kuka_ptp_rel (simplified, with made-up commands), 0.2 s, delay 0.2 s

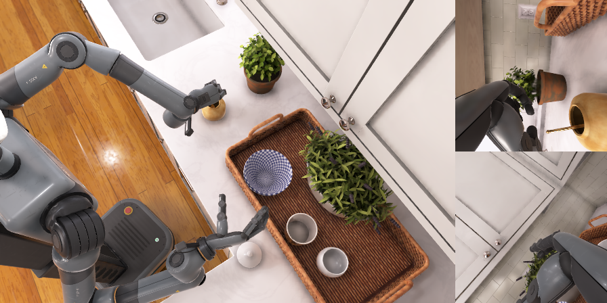R joints -38 13 41 131 -78 18 -155, 389 -460 312, 91 40 10, 38 -91 14, 96, tips 17 -13 122, 29 106 124, 6 107 125, -18 107 121. L joints 112 13 -113 74 -136 66 -116, 669 -66 147, 58 54 -61, -79 55 -26, 8, tips 18 -29 107, 25 -64 109, 6 -44 75, -13 -41 66. Torso joints 731. Camera 197 -571 1172, 30 26 -92, 68 -74 1

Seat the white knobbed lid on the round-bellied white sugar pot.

R: GRIP(72.1)
R: SET_index({index_x 0.0, index_y -1.0, index_z 0.0})
R: SET_middle({middle_x 0.0, middle_y -30.1, middle_z -33.3})
R: SET_ring({ring_x 3.3, ring_y -42.7, ring_z -36.8})
L: GRIP(8.5)
